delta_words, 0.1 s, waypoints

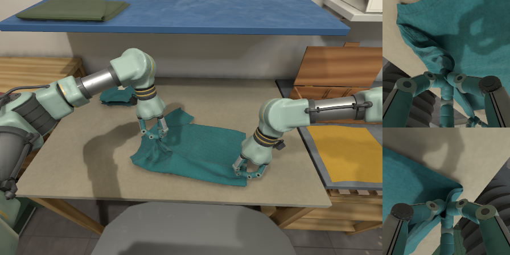R 168 541 276, -21 96 -17, -18 -21 -96, 0, tips 0 -10 144, 4 4 141, -6 5 142. L -111 484 385, 13 96 -24, 18 21 96, 0, tips 0 10 144, 5 -5 142, -5 -1 141. Base. Head 3 49. Camera 593, 0 75 66, 100 0 0

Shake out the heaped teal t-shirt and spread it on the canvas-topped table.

R right 2 down 10 away 7 tipnear 1 open 12t500518489i480488484m520487484 L right 5 down 34 away 28 tipaway 1 tipright 1 open 13t500482489i479514482m520510485 B500500500 E502498
